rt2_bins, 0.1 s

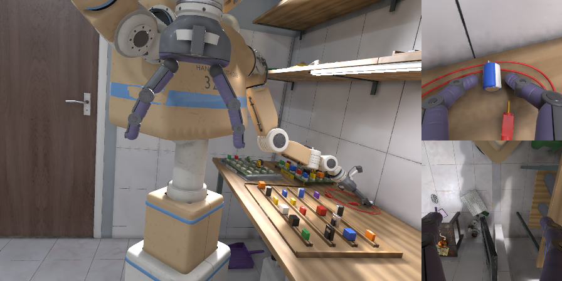R 241 -342 1139, 0 0 -100, 77 64 0, 126, tips 0 -74 146, 0 74 147. L 479 613 820, 70 40 -59, 49 -87 -1, 36, tips 0 27 146, 0 -26 146. Base. Camera 455 -627 1204, -52 83 -19, 83 54 11

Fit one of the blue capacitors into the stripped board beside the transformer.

0 128 128 128 128 128 128 0 128 128 128 128 128 128 128 128 127 128 128 128 181 128 128 128 128 128 128 128 128 128
